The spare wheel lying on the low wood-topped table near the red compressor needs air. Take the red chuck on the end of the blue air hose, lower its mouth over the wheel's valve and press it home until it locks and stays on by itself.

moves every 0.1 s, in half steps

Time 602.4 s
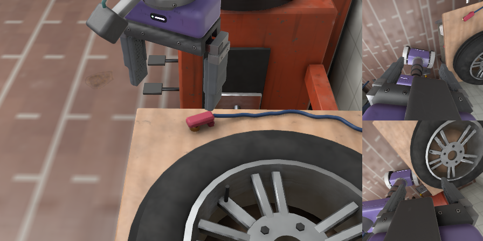C546 R494583344500600500589500455094e442500296 L414574409500600500589500455094e349502373

R500500500500500500496
R501510510500502500500
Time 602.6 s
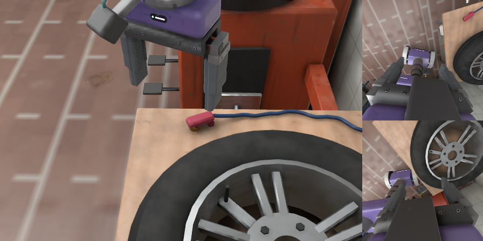C546 R494583345500600500589500455094e442500296 L414574409500600500589500455094e349502373

R503524527500504500492
R505542550501508499500
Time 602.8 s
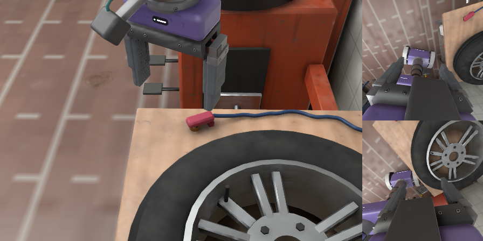C546 R495586348500600500588500453086e444501298 L414574409500600500589500455094e349502373

R506560570503514497490
R507568580504518499500
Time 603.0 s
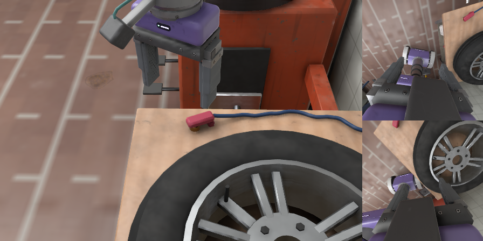C546 R495594357501600501585500448082e448503303 L414574409500600500589500455094e349502373

R508570584506520497497
R510568585506522497500
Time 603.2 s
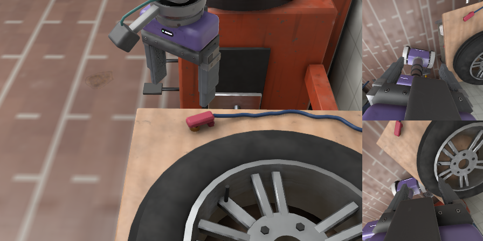C546 R496602366502600503581500441079e454507310 L414574409500600500589500455094e349502373

R507568585506524497496
R508568584506526497500
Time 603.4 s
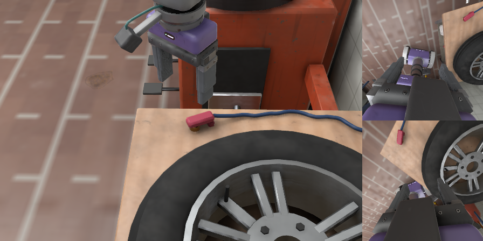C546 R497609376503600505575501433075e458512318 L414574409500600500589500455094e349502373

R510568583506526497496
R510570583506526495500
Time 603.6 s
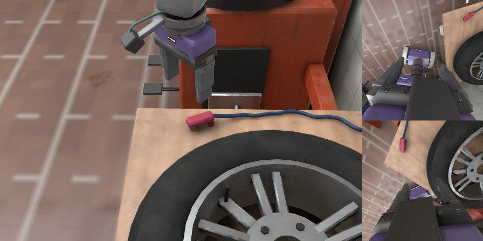C546 R498617385504600506568502426071e461517326 L414574409500600500589500455094e349502373

R508572584506526495496
R509572581506526497500
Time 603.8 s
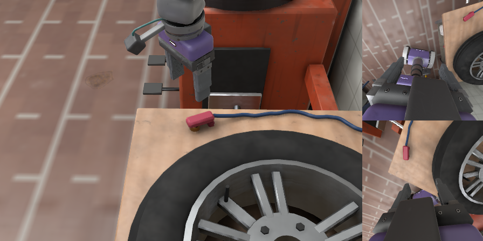C546 R499625394506600507560502420067e462524334 L414574409500600500589500455094e349502373

R509574578506524497496
R509576576507524496500
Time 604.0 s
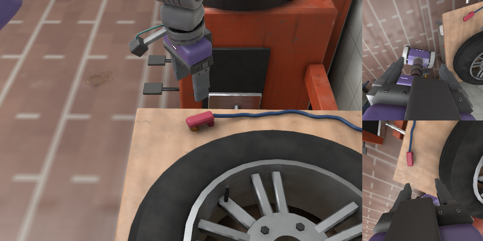C546 R500633403508599509552503415063e463532342 L414574409500600500589500455094e349502373

R509580573506522497500
R508584566506520497500
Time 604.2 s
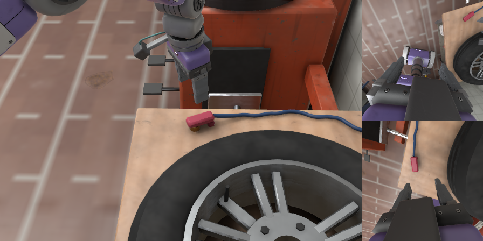C546 R501643411509599510545505411063e463541350 L414574409500600500589500455094e349502373

R508590560504518496500
R507590550503512497500
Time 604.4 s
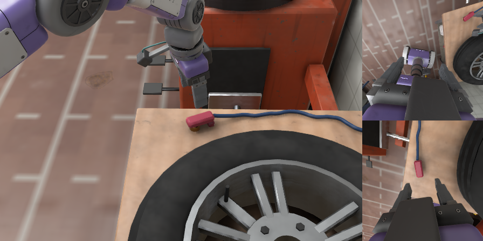C546 R501650416511599510540505409063e462551356 L414574409500600500589500455094e349502373

R505590538501506499500
R504576523501504499500
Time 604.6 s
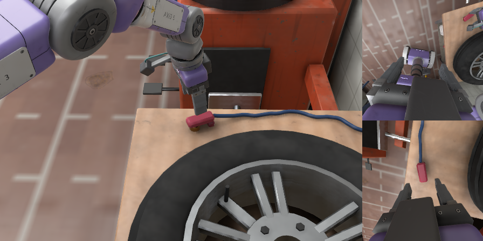C546 R502660420511599510538505408063e461563360 L414574409500600500589500455094e349502373

R504556510
R503530503
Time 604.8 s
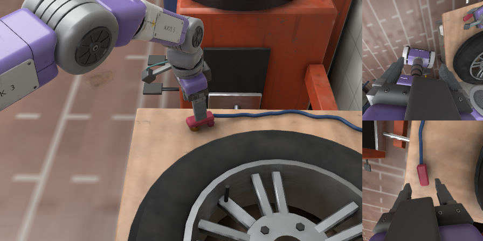C546 R502668422512599511537506407063e461570361 L414574409500600500589500455094e349502373

R500512500
hold
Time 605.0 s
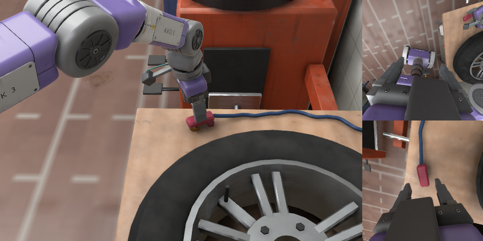C546 R502668422512599511537506407063e460571361 L414574409500600500589500455094e349502373

R501500499
hold
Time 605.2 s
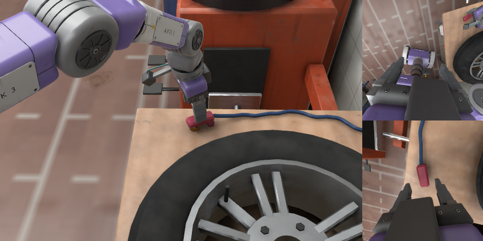C546 R502668422512599511537506407063e461571361 L414574409500600500589500455094e349502373

R500510500
R500528500
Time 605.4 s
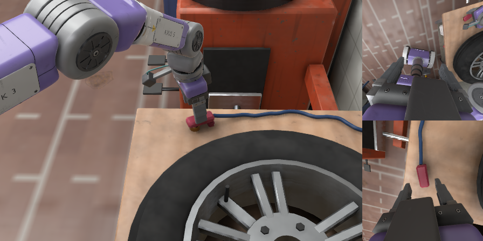C546 R502670422512599511537506407063e460572361 L414574409500600500589500455094e349502373

R500542500
R500548500
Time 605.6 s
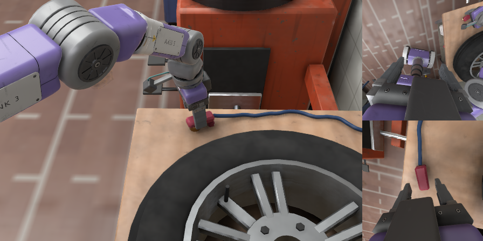C546 R502675422512599511537506407063e460577362 L414574409500600500589500455094e349502373

R499542499
R499530499
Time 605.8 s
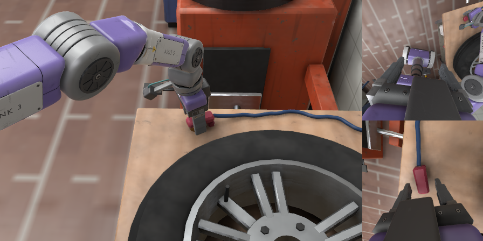C546 R502679421512599511537506407063e459582362 L414574409500600500589500455094e349502373

R501516501
hold
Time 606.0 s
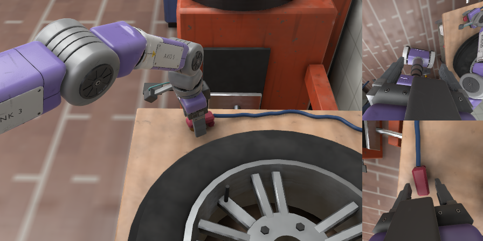C546 R502681421512599511537506407063e459584362 L414574409500600500589500455094e349502373

hold
R500500500500500500460
R500500500500500500460
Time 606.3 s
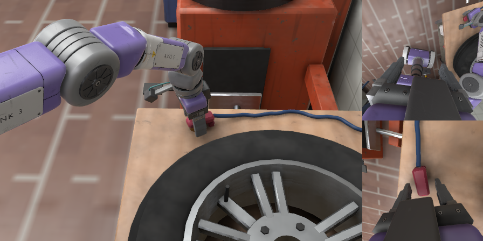C546 R502681421512599511537506407063e459585362 L414574409500600500589500455094e349502373

R499500499500500500460
hold
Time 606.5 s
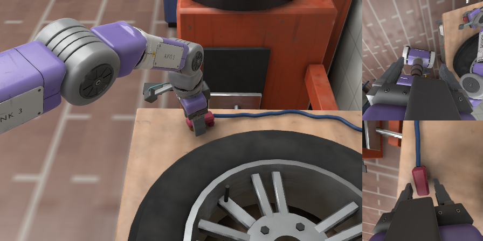C546 R502681421512599511537506407049e459584362 L414574409500600500589500455094e349502373

R500500500500500500460
R501500501500500500460
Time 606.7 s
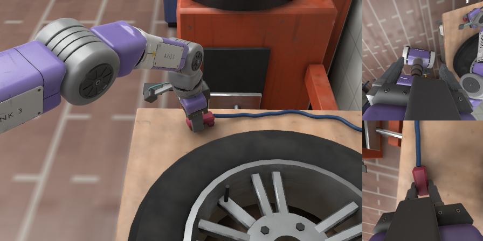C546 R502681421512599511537506407030e459584362 L414574409500600500589500455094e349502373

R501500501500500500470
hold
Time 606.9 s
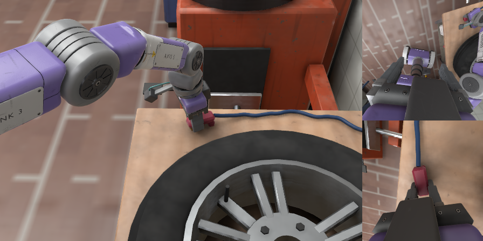C546 R502681421512599511537506407030e459585362 L414574409500600500589500455094e349502373

hold
hold
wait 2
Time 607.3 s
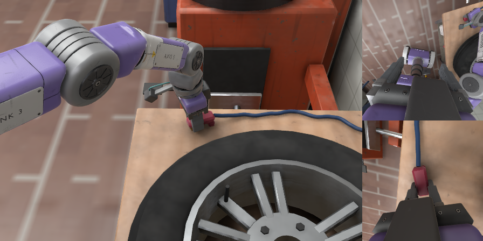C546 R502681421512599511537506407029e459585362 L414574409500600500589500455094e349502373

R499478499
R499452496
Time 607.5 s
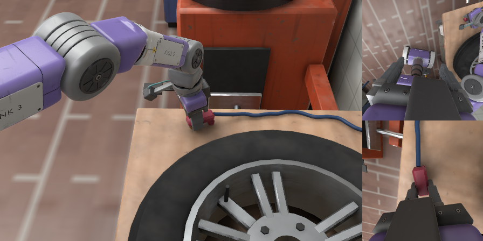C546 R502678421512599511537506407029e459582362 L414574409500600500589500455094e349502373

R503422489
R504406478
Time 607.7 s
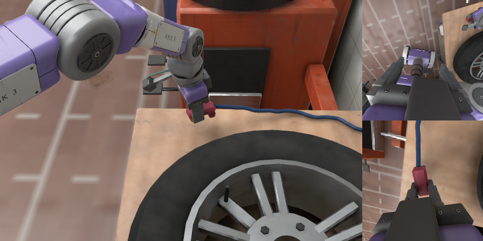C546 R502668420512599511537506407029e461572361 L414574409500600500589500455094e349502373

R506398468
R509402457e516396458
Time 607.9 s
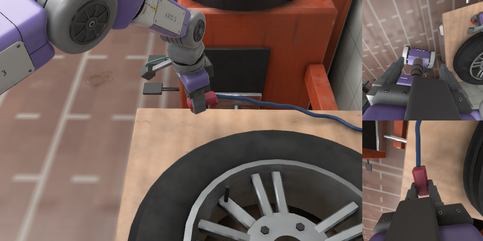C546 R503660417512599511537506407029e462559358 L414574409500600500589500455094e349502373

R511408447
R513414437
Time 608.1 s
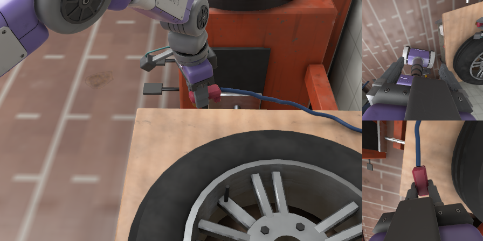C546 R504647409512599511537506407029e464548353 L414574409500600500589500455094e349502373

R512422427497500500500
R514430420496500498500
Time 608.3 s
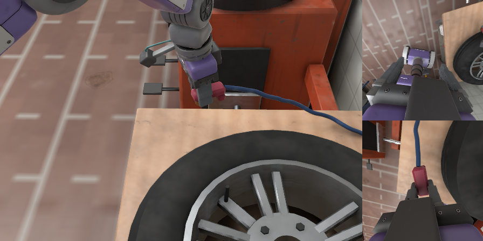C546 R506639401512599510537505407029e464539347 L414574409500600500589500455094e349502373

R516440413496500498500
R519448408494500500500
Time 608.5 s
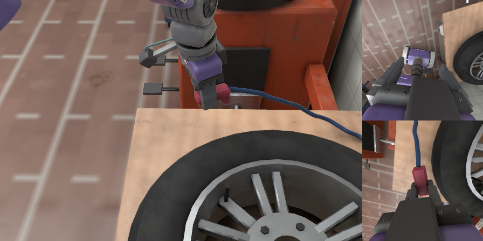C546 R507632391513599509537504407029e464531340 L414574409500600500589500455094e349502373

R521460401
R521472398496500498500
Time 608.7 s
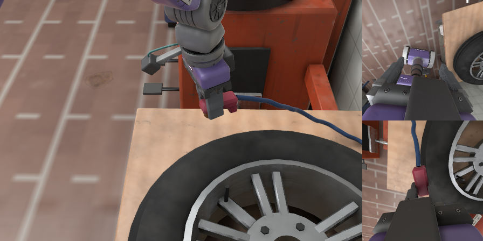C546 R510628380513599508537502407029e464525333 L414574409500600500589500455094e349502373

R520482396
R518490398497500500500
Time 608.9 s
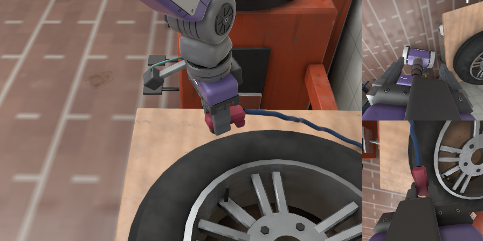C546 R511627371514599507537501407029e464521326 L414574409500600500589500455094e349502373

R518498400
R517506409
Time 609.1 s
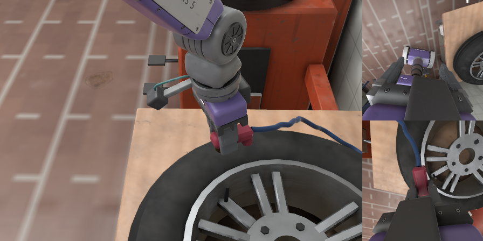C546 R513627360513599506537501407029e464518319 L414574409500600500589500455094e349502373

R512508430499500499500
R508506455
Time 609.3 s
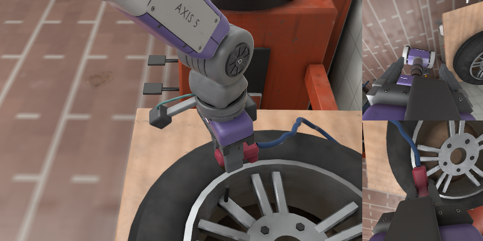C546 R515628352514599506537500407029e464517315 L414574409500600500589500455094e349502373

R504502478
hold
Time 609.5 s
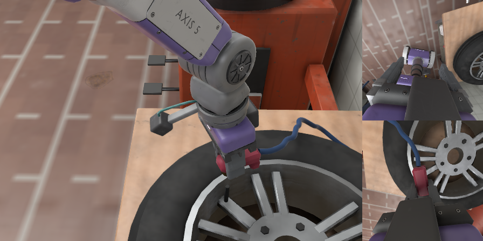C546 R515628349514599506537500407029e464517314 L414574409500600500589500455094e349502373

hold
hold
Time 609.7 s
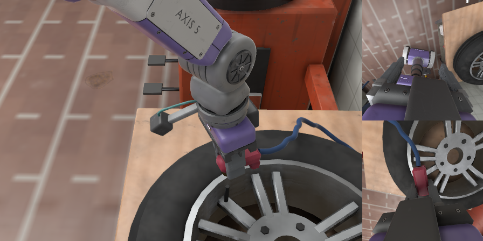C546 R515628349514599506537500407029e464517314 L414574409500600500589500455094e349502373

hold
R500518500
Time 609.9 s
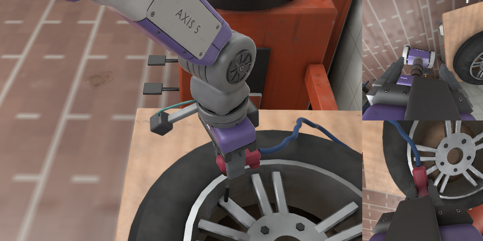C546 R515628349514599506537500407029e464517314 L414574409500600500589500455094e349502373

R500538500
R500544500
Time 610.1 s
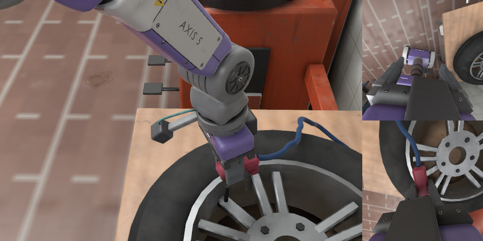C546 R515633349514599505537500407029e466519315 L414574409500600500589500455094e349502373

R501538501
R501528501
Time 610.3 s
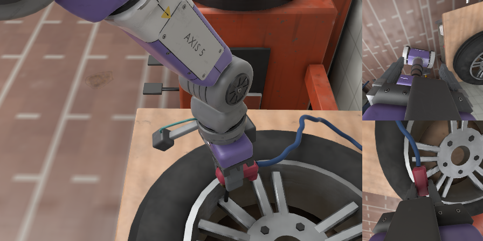C546 R515637349514599505537500407029e468522317 L414574409500600500589500455094e349502373

R500520500
R500518500
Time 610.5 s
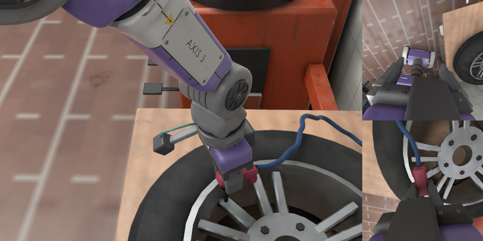C546 R515640349514599506537500407029e469523318 L414574409500600500589500455094e349502373

R500520500
R500522500
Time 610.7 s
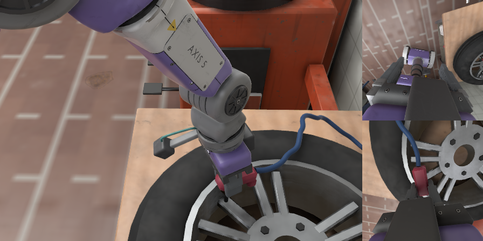C546 R515642349514599506537500407029e470524319 L414574409500600500589500455094e349502373

R500522500
R500522500
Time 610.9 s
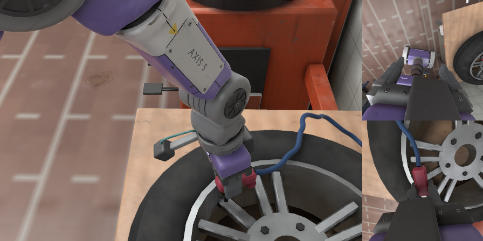C546 R515643349514599505537500407029e470525319 L413574409500600500589500455094e349502373

R500530500
R500532500
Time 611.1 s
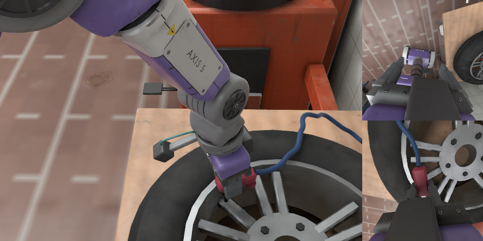C546 R515643349515599506537500407030e470526320 L413574409500600500589500455094e349502373

hold
hold
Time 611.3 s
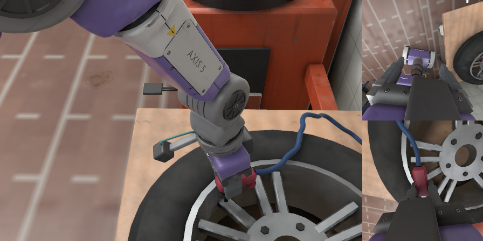C546 R515643349515599506537500407029e470526319 L413574409500600500589500455094e349502373

hold
hold
